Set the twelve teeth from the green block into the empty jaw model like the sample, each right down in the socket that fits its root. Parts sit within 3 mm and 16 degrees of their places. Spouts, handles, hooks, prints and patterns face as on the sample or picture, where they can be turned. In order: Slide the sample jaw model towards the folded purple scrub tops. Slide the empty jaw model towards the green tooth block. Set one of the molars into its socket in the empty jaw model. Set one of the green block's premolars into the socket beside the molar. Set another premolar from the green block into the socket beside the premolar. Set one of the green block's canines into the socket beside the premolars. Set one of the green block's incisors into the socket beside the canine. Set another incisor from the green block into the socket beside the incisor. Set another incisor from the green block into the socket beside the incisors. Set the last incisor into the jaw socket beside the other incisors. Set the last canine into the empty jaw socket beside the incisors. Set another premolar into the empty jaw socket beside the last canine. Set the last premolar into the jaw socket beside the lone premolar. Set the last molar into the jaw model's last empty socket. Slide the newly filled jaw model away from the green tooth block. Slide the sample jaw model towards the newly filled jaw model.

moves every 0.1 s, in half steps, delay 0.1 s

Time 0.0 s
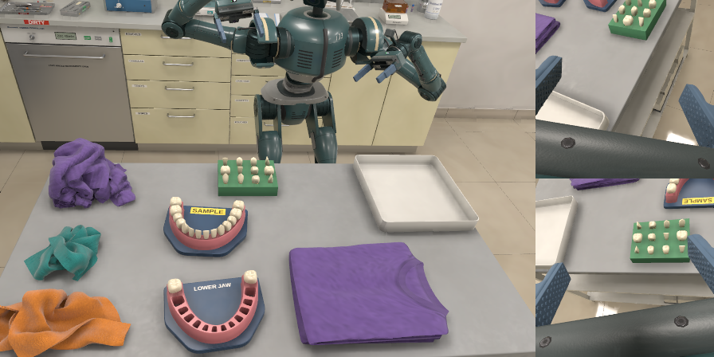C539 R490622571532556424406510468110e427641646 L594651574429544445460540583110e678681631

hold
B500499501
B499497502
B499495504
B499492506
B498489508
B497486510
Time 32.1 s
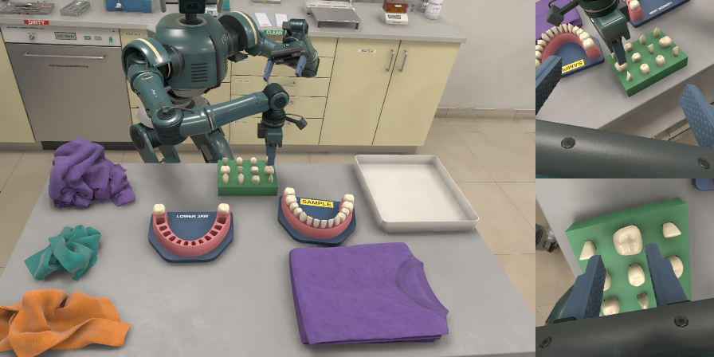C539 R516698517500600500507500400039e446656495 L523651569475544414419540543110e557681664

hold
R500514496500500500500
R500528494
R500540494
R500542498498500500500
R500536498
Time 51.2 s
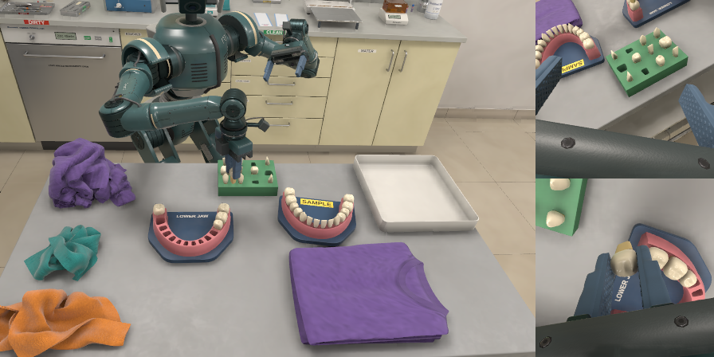C539 R488685477500600500561500421023e416648487 L523651569475544414419540543110e557681664

R470502400498466500500
R470504400498466500500
R472512406498468500500
R476520418498472500500
R484522444498480500500
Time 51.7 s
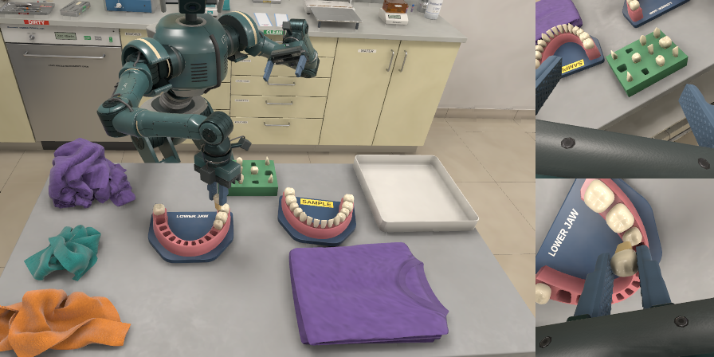C539 R478688449500600500583500445023e416648487 L523651569475544414419540543110e557681664

R494518472498488500500
R498510490
hold
R500500500
hold
hold
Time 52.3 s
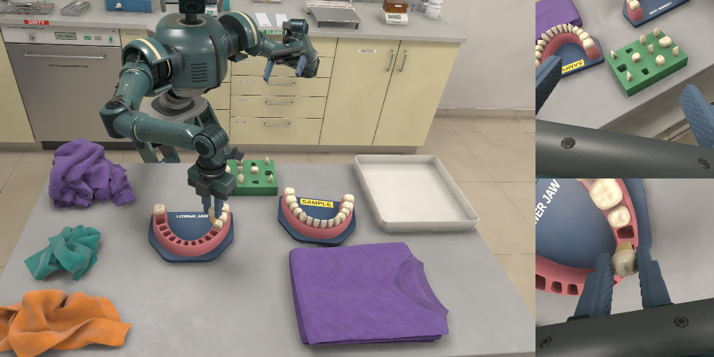C539 R477690445500600500586500449023e416648487 L523651569475544414419540543110e557681664

R502510500502502500500
R502522500504502500500
R502534498504502500500
R500540498
R500540500
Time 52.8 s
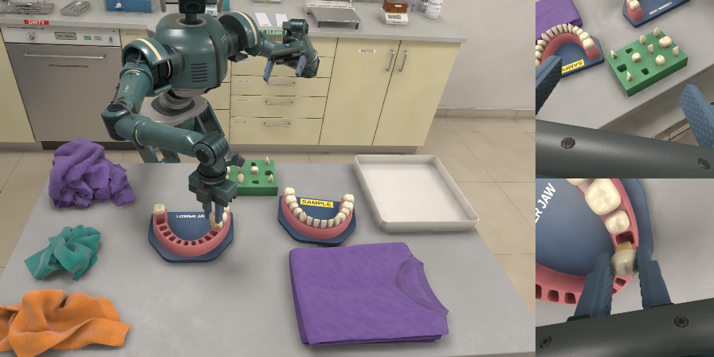C539 R478696445500600502585501448023e417650487 L523651569475544414419540543110e557681664

R500536500
R500528500
R500524500
R500520500
R500518500
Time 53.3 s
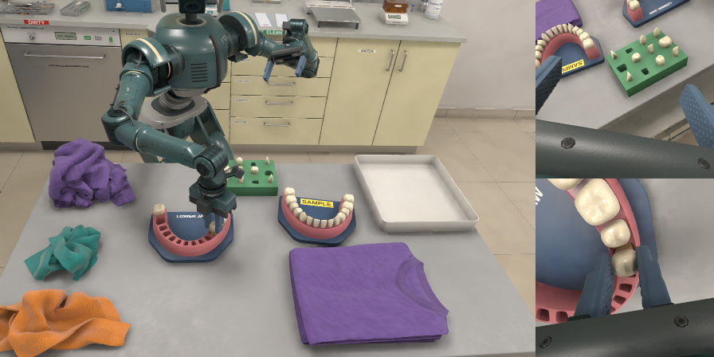C539 R477704445500600502585501448023e416654487 L523651569475544414419540543110e557681664

R500512500
R500508500
hold
hold
hold
R500500500502500500510
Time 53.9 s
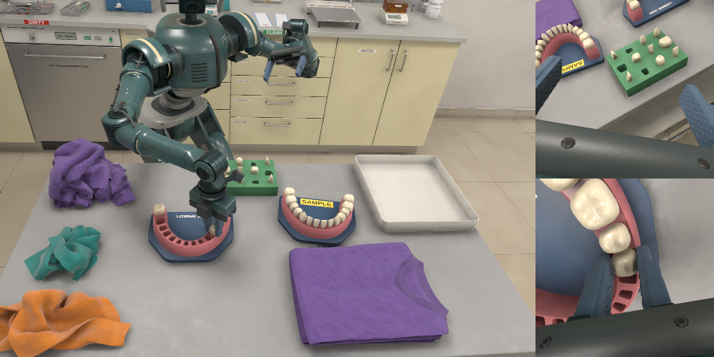C539 R477706445500600502585501448023e416655488 L523651569475544414419540543110e557681664

R500500500502500500507
hold
hold
R500490500
R500474500
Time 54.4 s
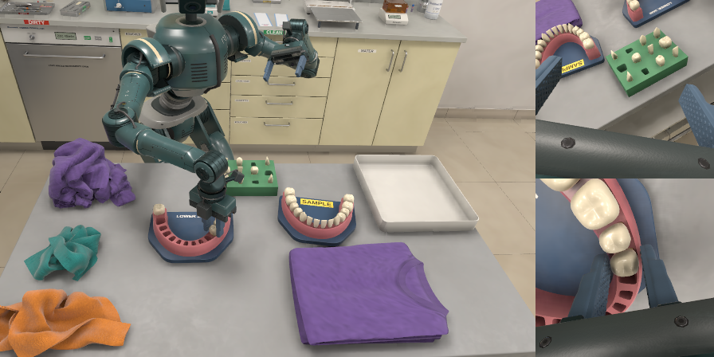C539 R477706445500600502585501448030e416655488 L523651569475544414419540543110e557681664

R500456500
R500446502
R502450516500508500500
R502472538500518500500
R504490568500532500500
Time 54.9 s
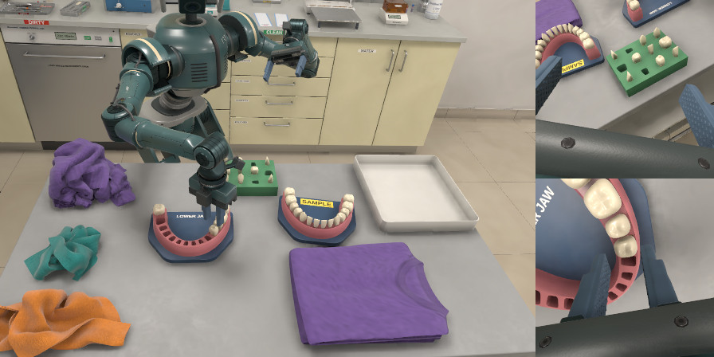C539 R478696447500600502584501446030e416651487 L523651569475544414419540543110e557681664

R506498594500544500500e458498498
R508500610500552500500
R508500618500556502500
R508504620502558502500
R508506618502558502500
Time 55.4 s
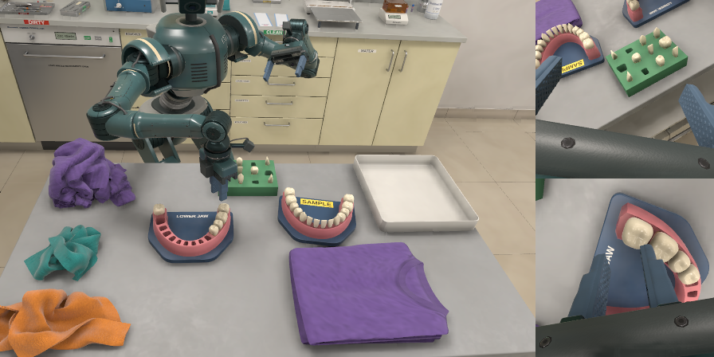C539 R480694471501600500556500417030e407651488 L523651569475544414419540543110e557681664

R508512614502554502500
R508520606502550502500
R506526582502540500500
R504524550502524500500
R502514524502512500500
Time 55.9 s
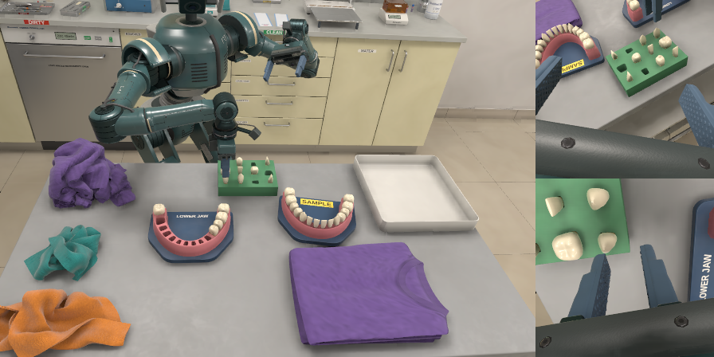C539 R482698499500600499513499401030e409653488 L523651569475544414419540543110e557681664

R500506508
hold
R500500500
hold
R500506500
R500516500
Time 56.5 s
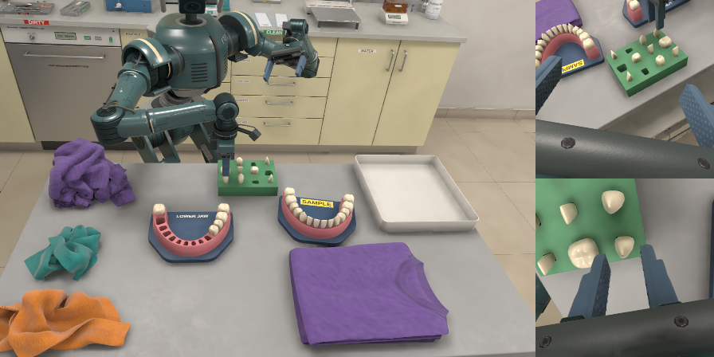C539 R483700502500600500508500400030e409654488 L523651569475544414419540543110e557681664

R500528500
R500534500498500502500
R500534500
R502528500500500500500
R502518500
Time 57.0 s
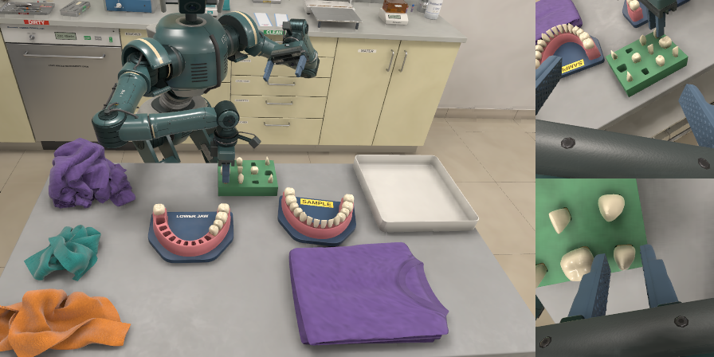C539 R483707502499600499508499400030e410656488 L523651569475544414419540543110e557681664

R500510500
R500504500
hold
R500500500500500500470
hold
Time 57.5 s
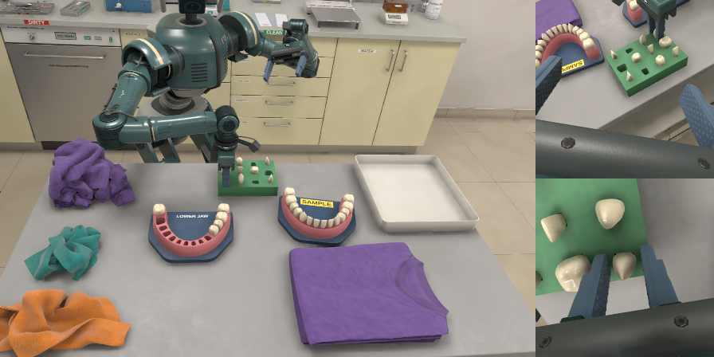C539 R483710502499600500508500400030e409657488 L523651569475544414419540543110e557681664

hold
hold
hold
hold
R500486500
R500468500
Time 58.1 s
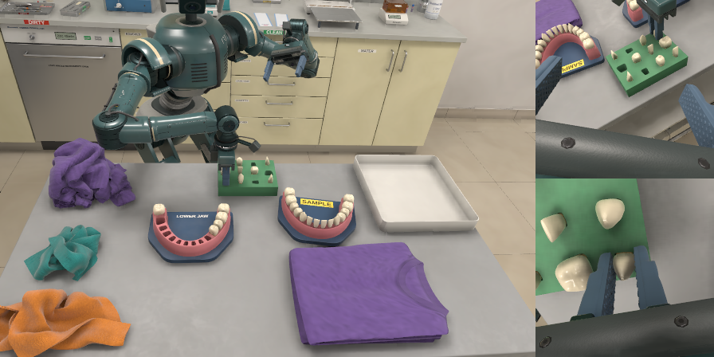C539 R483710502499600500508500400019e409657488 L523651569475544414419540543110e557681664

R498444498
R498428496500504500500e502468498
R498424486500516500500
R496430472500532500500
R492454454502552502500
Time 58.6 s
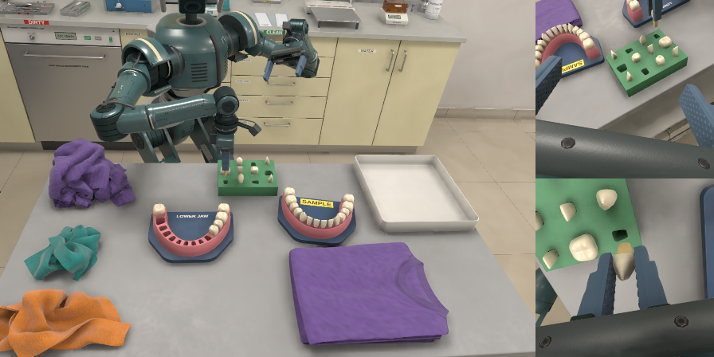C539 R482693500500600500500500400019e410651487 L523651569475544414419540543110e557681664

R492474440502566500500
R492490434500574500500
R492496434500576500500
R492500434500576500500
R492502432500574500500
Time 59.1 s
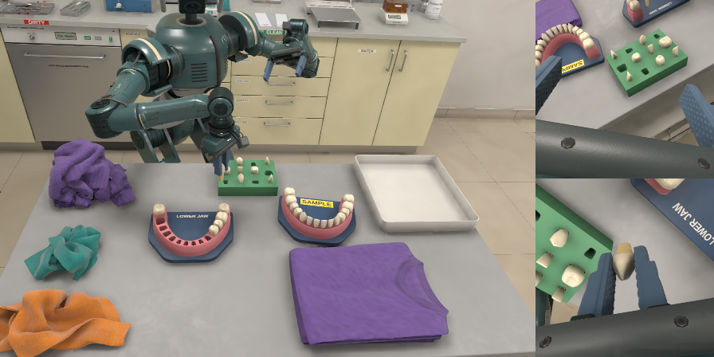C539 R480688484500600501440500420019e407649488 L523651569475544414419540543110e557681664

R492502432500574500500
R492500432500576500500
R492498432500576500500
R494498432500576500500e510492500
R494500434500576500500e512490500
